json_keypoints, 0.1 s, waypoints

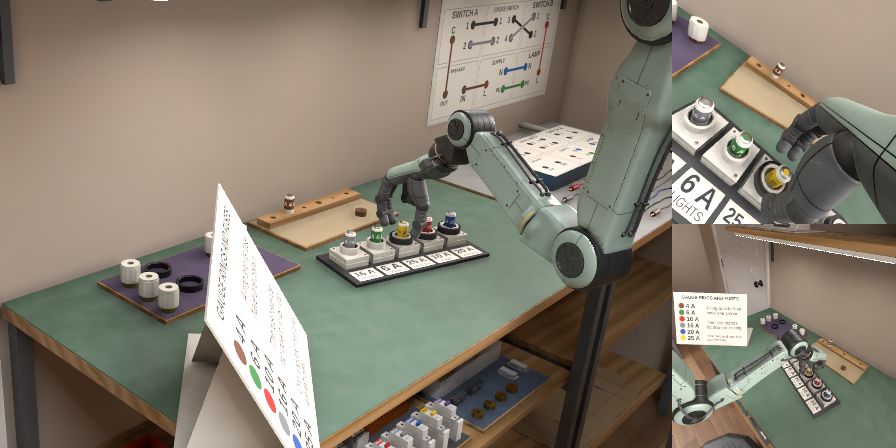R 535 -191 70, 0 0 -100, 95 -31 0, 56, tips 19 19 148, 30 93 150, 8 94 150, -13 48 79. Base. Camera -130 1282 723, 45 -81 -38, -86 -51 8
{"arm": {"points": [534.7, -190.4, 190.1, 499.3, -179.2, 69.9, 571.1, -202.6, 70.3], "thumb": [19.3, 18.8, 148.5], "index": [30.4, 93.2, 149.8], "middle": [8.3, 93.7, 150.2], "ring": [-13.2, 48.3, 79.4]}, "base": [0.0, 0.0, 0.000]}

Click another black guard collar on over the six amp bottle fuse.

{"arm": {"points": [541.1, -178.9, 203.3, 505.1, -166.7, 83.2, 577.8, -190.4, 83.4], "thumb": [19.1, 18.7, 148.4], "index": [30.9, 93.8, 149.7], "middle": [8.3, 93.3, 150.2], "ring": [-13.2, 49.0, 79.1]}}
